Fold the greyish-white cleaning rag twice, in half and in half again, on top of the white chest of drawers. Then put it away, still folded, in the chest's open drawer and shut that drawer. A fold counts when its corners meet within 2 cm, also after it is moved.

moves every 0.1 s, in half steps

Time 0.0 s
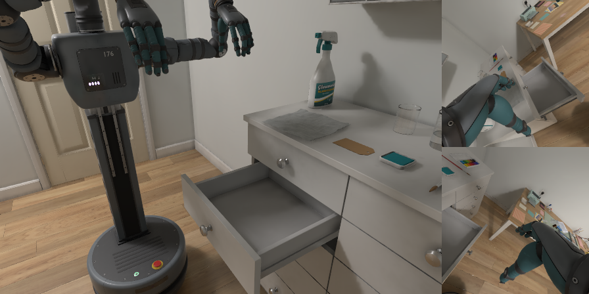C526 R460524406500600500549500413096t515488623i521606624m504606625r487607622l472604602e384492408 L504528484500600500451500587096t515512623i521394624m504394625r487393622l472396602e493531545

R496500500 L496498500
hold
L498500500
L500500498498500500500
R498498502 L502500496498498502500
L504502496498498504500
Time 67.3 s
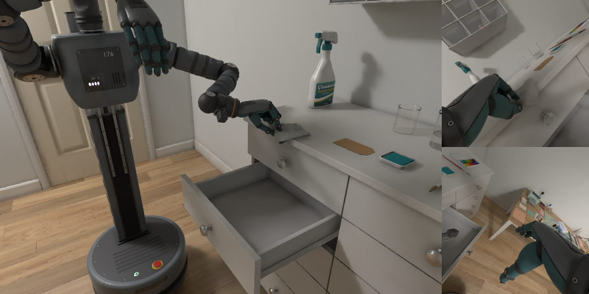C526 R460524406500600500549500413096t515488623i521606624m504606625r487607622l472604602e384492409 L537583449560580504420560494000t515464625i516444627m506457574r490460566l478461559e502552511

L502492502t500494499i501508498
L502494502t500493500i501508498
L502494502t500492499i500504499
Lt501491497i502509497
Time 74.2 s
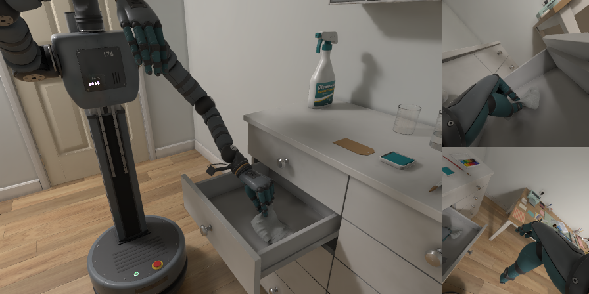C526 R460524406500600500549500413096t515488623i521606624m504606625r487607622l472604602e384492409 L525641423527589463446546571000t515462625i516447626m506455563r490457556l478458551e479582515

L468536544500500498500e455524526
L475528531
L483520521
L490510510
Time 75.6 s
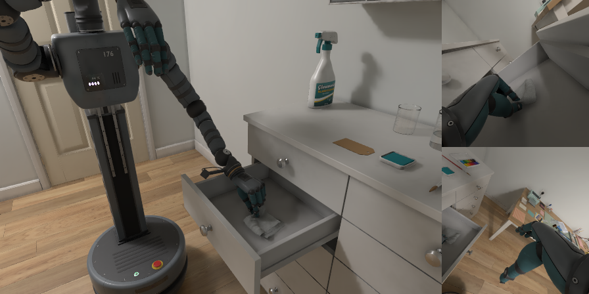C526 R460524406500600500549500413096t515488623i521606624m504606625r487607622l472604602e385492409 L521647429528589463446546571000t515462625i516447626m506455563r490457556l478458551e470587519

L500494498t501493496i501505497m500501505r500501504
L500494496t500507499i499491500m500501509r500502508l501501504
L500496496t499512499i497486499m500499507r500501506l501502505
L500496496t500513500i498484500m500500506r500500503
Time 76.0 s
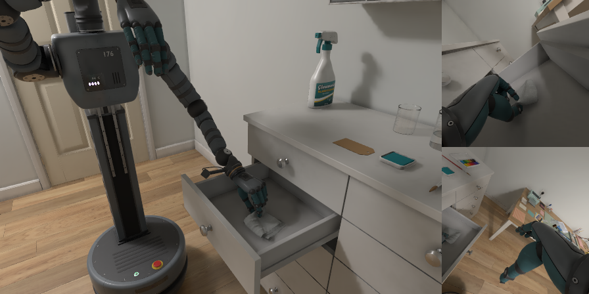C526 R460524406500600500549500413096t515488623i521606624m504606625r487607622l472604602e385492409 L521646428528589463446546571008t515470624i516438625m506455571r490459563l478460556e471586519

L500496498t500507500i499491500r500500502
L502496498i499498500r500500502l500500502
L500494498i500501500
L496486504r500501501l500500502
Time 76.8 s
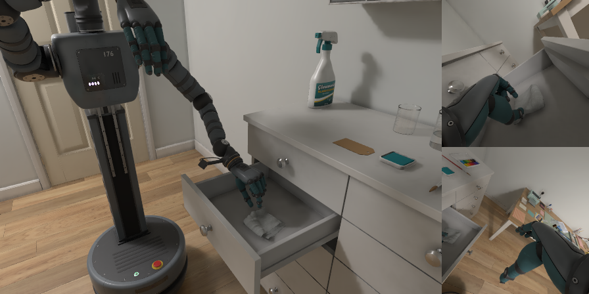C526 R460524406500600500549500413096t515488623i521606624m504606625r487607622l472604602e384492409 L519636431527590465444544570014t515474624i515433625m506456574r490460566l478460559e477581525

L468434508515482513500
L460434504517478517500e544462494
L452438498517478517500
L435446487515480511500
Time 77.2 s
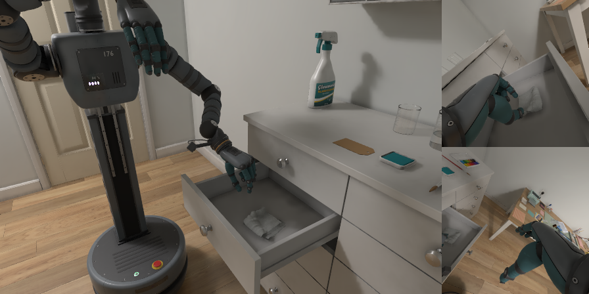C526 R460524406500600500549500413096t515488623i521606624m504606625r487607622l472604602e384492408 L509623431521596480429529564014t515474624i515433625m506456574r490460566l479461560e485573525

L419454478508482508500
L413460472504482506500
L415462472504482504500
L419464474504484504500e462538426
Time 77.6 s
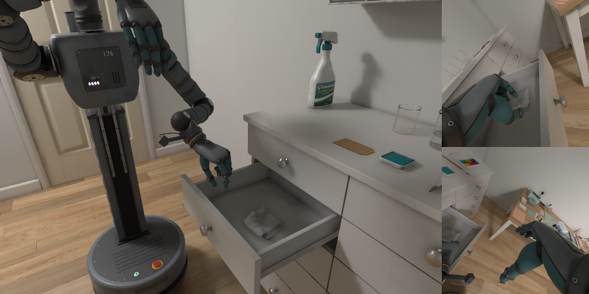C526 R460524406500600500549500413096t515488623i521606624m504606625r487607622l472604602e384492409 L490614425519597487420523555014t515474624i515433625m506456574r490460566l479461560e478583513

L427468476502484504500
L445476483502488502500
L463484490502492502500
L482492495
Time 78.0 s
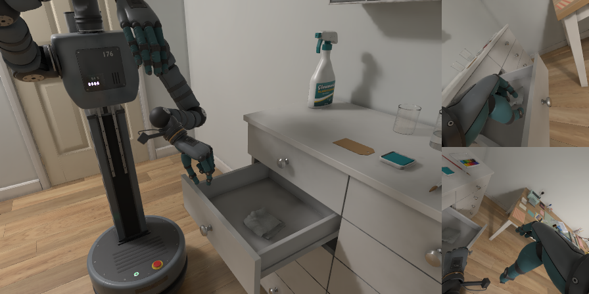C526 R460524406500600500549500413096t515488623i521606624m504606625r487607622l472604602e385492409 L480609422518598490415521549014t515474624i515433625m506456574r490460566l479461560e471588501

hold
L498500502
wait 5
L498500502
hold
L498500500
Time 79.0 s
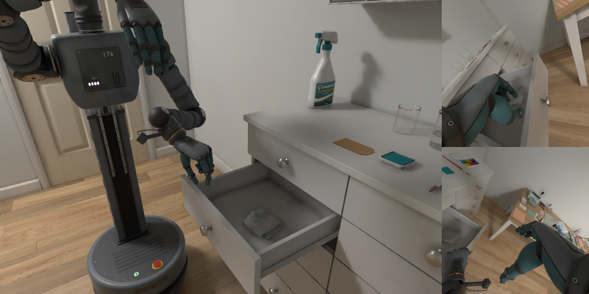C526 R460524406500600500549500413096t515488623i521606624m504606625r487607622l472604602e385492409 L479610422518598490415520549014t515474624i515433625m506456574r490460566l479461560e470588500

hold
Lt500501500i500498500m500500501
Lt500509502i500489502m499499512r500501505l500500501
Lt500522502i500475502m498490532r500499525l501502514
Lt500532500i502472500m497462546r497474550l499490538
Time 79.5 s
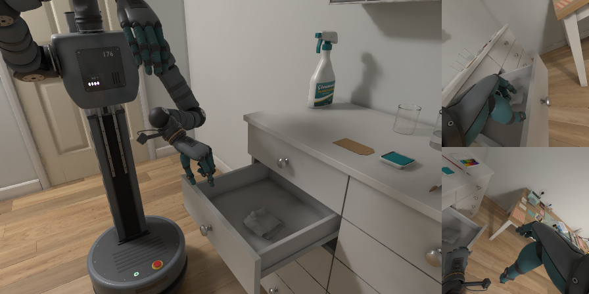C526 R460524406500600500549500413096t515488623i521606624m504606625r487607622l472604602e385492409 L479610422518598490415520549041t515489626i515413628m505452598r490462583l480464569e470588500

Lt500529497i504476497m498441537r496439548l493458546
Li505486496m500457518r496440527l491438528
Lm501476501r501465505l495450505
Lm501489499r502485498l499473493
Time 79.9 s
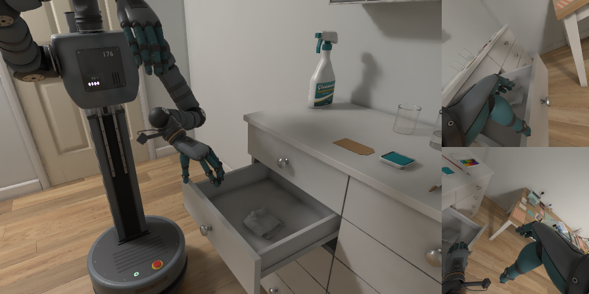C526 R460524406500600500549500413096t515488623i521606624m504606625r487607622l472604602e385492409 L479610422518598490415520549096t515512623i520398625m504400625r487400623l472403606e470588500

Li501496499r501492499l501489495
L490500498t500495501i501503500m500508500r500504499l501509504
L478500493500496498500t500489501i501509500m500512500r500511500l500510505
L461502484498494496500t500486501i500510500m500512500r500511500l500510504
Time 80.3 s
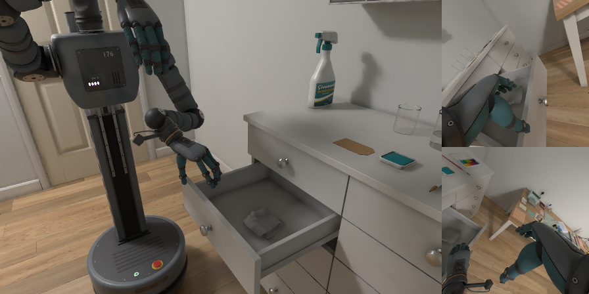C526 R460524406500600500549500413096t515488623i521606624m504606625r487607622l472604602e385492409 L476610421519598490414521547084t515504624i521406627m504405625r488404622l472407608e469589499

L441506475498492496500t500487500m500511500r500511500l500509502
L429512473498490496500t500487500i500507499m500512500r500511500l500511501
L427518472498488494500t500487500i500511500m500512500r500512500l500513500e448508452
L443534479498490492500t500488500i500511500m500512500r500512500l500511500
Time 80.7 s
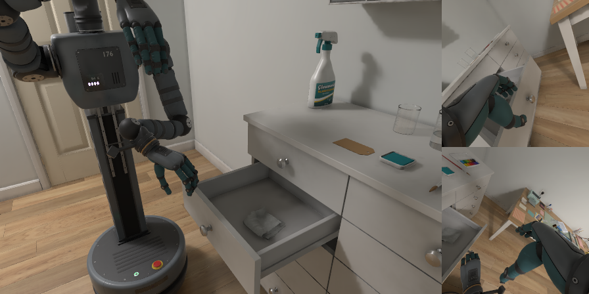C526 R460524406500600500549500413096t515488623i521606624m504606625r487607622l472604602e385492409 L462613414524597490412526540055t515488624i521416626m504419625r488418622l472422609e458592489

L468558492496492492500t500489500i500511500m500512500r500512500l500510500
L486574501496494492500t500490500i500512500m500511500r500512500l500505500
L494576504496496492500t500491500i500512500m500505500r500505500l500504500
L498566506498496494500t500498500i500506500m500504500r500504500
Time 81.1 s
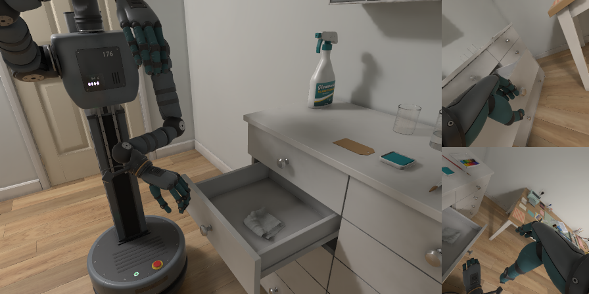C526 R460524406500600500549500413096t515488623i521606624m504606625r487607622l472604602e385492409 L459629414530595488412532535030t515476624i521431626m504431625r488430622l472430609e451593490

L498548504498496496500t500497500i500504500r500502500
L498528502t500497499i500503499
L498512502t501485497i500509498m500504499
Lt500498500i500501500m500501500
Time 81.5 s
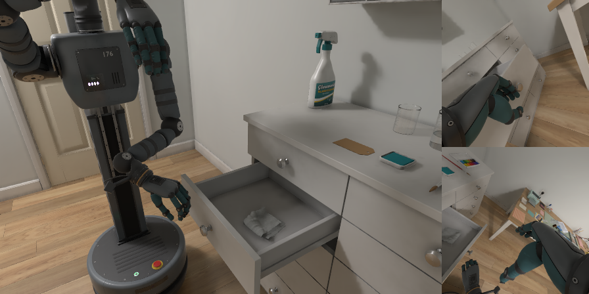C526 R460524406500600500549500413096t515488623i521606624m504606625r487607622l472604602e385492409 L459635414532594488412534533017t515468623i521437624m504434625r488432622l472430609e450594490

L500498502t500503501i500497501m500499500
hold
L508498506500500498500
L521498513500498496500t500501500e518498505
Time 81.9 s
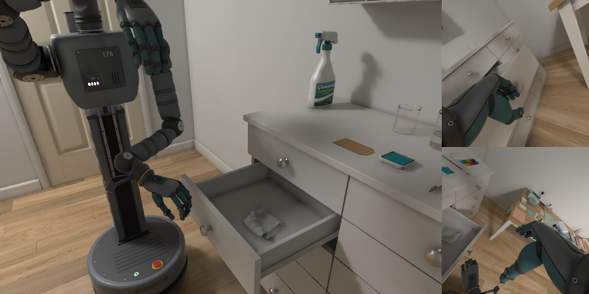C526 R460524406500600500549500413096t515488623i521606624m504606625r487607622l472604602e385492409 L460635415532594488412534533026t515474624i521433626m504433625r488432622l472430609e450594491

L537500522498494494500
L552502532498492494500
L560502537498492492500
L570502541498490490500l497497500
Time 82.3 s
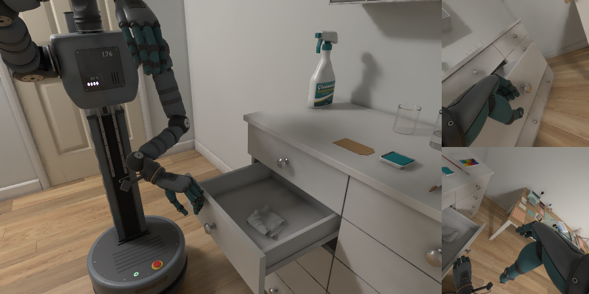C526 R459524406500600500549500413096t515488623i521606624m504606625r487607622l472604602e385492409 L471635421538592488413540528026t515474624i521433626m504433625r488432622l477434609e456593496

L572502544498490492500
R500498504 L570502545498490492500l494495500e540490532
R500498504 L570502545498490492500l493495501
L570502543498490492500l492495501
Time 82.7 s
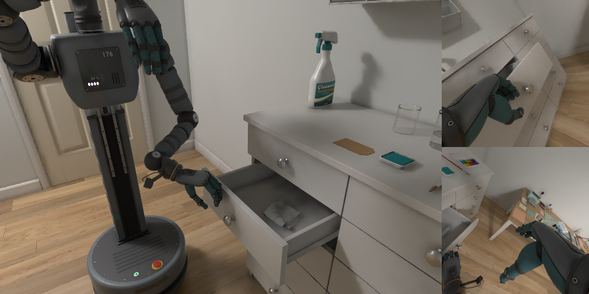C526 R460524406500600500549500413096t515488623i521606624m504606625r487607622l472604602e385492409 L486635429544589489413545522026t515474624i521433626m504433625r488432622l476431609e463592503

L570502543498490492500l492495501
L568502543498490492500l492496500
L568502545498490492500l492496500
L570502545500490494500
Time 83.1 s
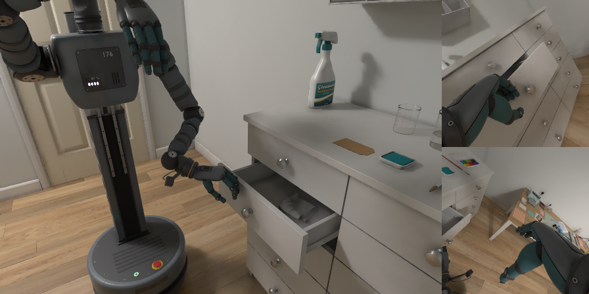C526 R460524406500600500549500413096t515488623i521606624m504606625r487607622l472604602e385492409 L501635437550586491415550515026t515474624i521433626m504433625r488432622l474430609e468589509

L570502543500488494500l492496500e529482519
L570502543498488494500e529482517
L570500543498488494500
L568502545500488496500
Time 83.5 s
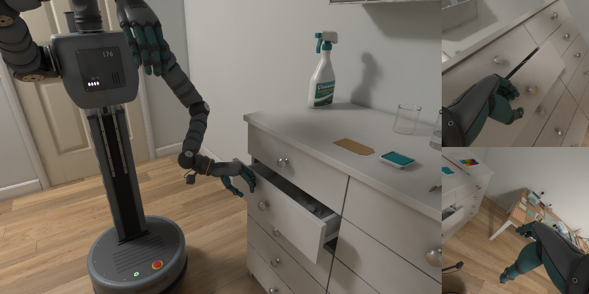C526 R460524406500600500549500413096t515488623i521606624m504606625r487607622l472604602e385492409 L514636444553584494416554509026t515474624i521433626m504433625r488432622l473430609e474586513

L566502543500490496500
L562502541500490494500
L550500534500492496500
L535500524500494498500
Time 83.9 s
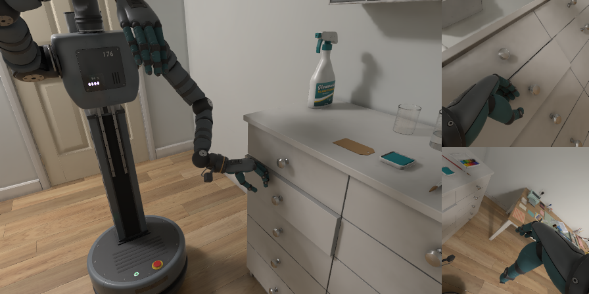C526 R460524406500600500549500413096t515488623i521606624m504606625r487607622l472604602e385492409 L527636452556583498417556503026t515474624i521433626m504433625r488432622l471429609e477583516

L525500517500496498500l495498501
L517500513500498498500
L512500509500498498500
R498500502 Ll496497500
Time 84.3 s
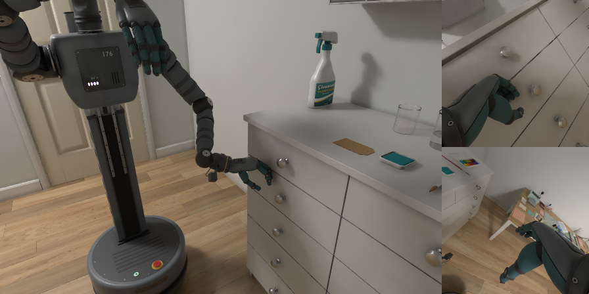C526 R459524406500600500549500413096t515488623i521606624m504606625r487607622l472604602e385492409 L529636453558582499418558502026t515474624i521433626m504433625r488434621l471432609e477583516

hold
Lr499497500l497496500
hold
L500500504t500506500i500494500m500494500r499490501l497491500
L486496497t500511500i500489500m500489500r499482501l500485500
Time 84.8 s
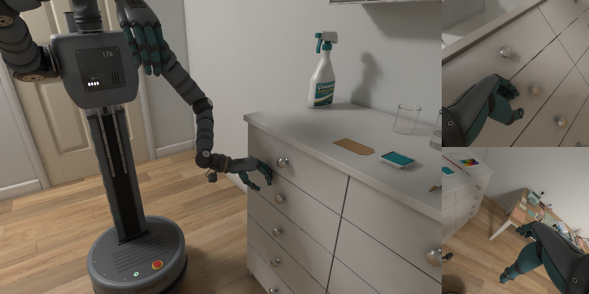C526 R460524406500600500549500413096t515488623i521606624m504606625r487607622l472604602e385492409 L529636453558582500418558501032t515477624i521429626m504429625r488431621l470429609e477583516

L463488482t500516500i500485500m500484500r499481501l502478498e495506488
L438482467t500513500i500488500m500487500r499477498l506480496e487512477
L420480456r500491499l503492499
L416478452r501500500l500501501
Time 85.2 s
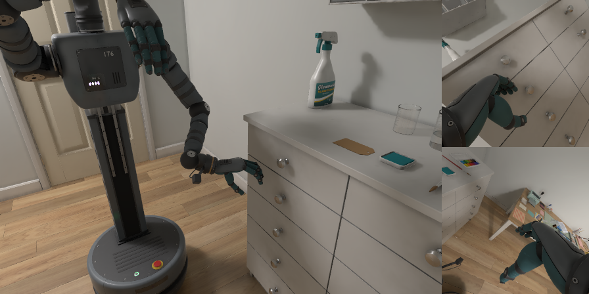C526 R460524406500600500549500413096t515488623i521606624m504606625r487607622l472604602e385492409 L518633447558582499418558501060t515491624i521416626m504415625r487408621l474407607e474586512

L428482459
L449488472r500504501l499503501
R500500502 L471492485r500502500
L488496495
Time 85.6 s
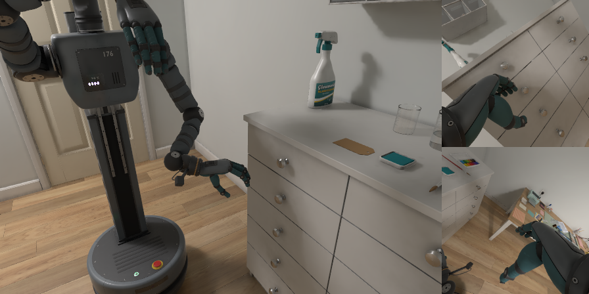C526 R460524406500600500549500413096t515488623i521606624m504606625r487607622l472604602e385492409 L506630440558582499418558501062t515492624i521415626m504414625r487414622l473411609e468589506

hold
hold
hold
hold
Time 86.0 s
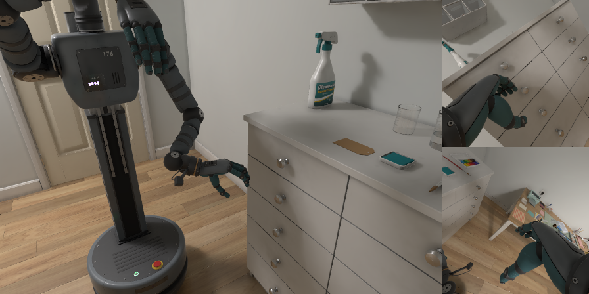C526 R460524406500600500549500413096t515488623i521606624m504606625r487607622l472604602e385492409 L506630440557582499418557501062t515492624i521415626m504414625r488414621l473411609e468590506

hold
hold
hold
hold
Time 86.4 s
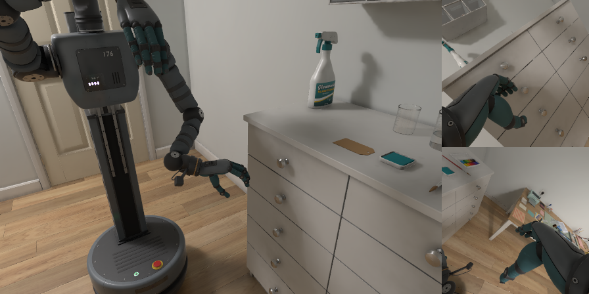C526 R460524406500600500549500413096t515488623i521606624m504606625r487607622l472604602e385492409 L506630440557582499418557501062t515492624i521415626m504414625r488414621l473411609e468589506

done
